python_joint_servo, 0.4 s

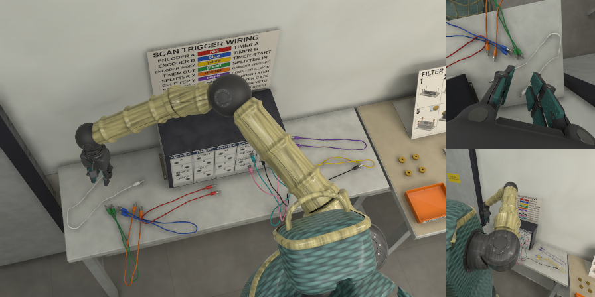R joints 111 1 45 74 -46 -57 103, 828 128 183, -6 7 -100, 81 59 0, 34. Torso joints 787. Base. Camera 11 340 1729, 36 -34 -87, -65 -76 3
arm.servo_j([1.938, 0.019, 0.791, 1.290, -0.798, -0.996, 1.804])
arm.gripper.move(0.034)
torso.move(0.787)
base.move(0.000, 0.000, 0.000)

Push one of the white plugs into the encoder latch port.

arm.servo_j([2.026, -0.025, 0.619, 1.383, -0.694, -0.854, 2.396])
